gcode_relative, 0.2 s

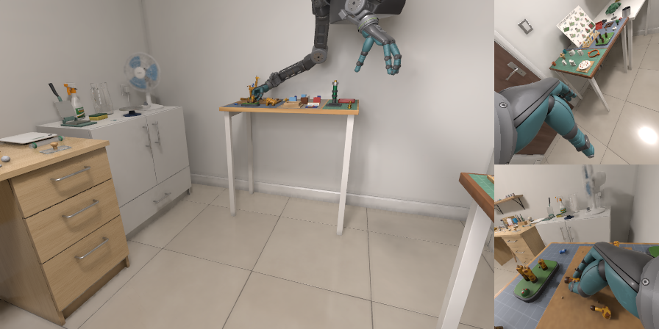R 287 -610 844, 43 56 -71, 79 -61 0, 2, tips 17 35 124, 16 59 124, 6 45 63, -10 43 56. L 272 409 1039, 7 -4 -100, 27 -96 6, 96, tips 15 12 123, 21 -106 124, 4 -106 125, -13 -107 122. Base. Camera 970 1143 1063, -30 -89 -34, -94 34 -3

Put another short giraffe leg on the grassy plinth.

T1 G91 G1 X1.8 Y1.1 Z16.1 A-0.9 B1.0 C-0.5 S0.0
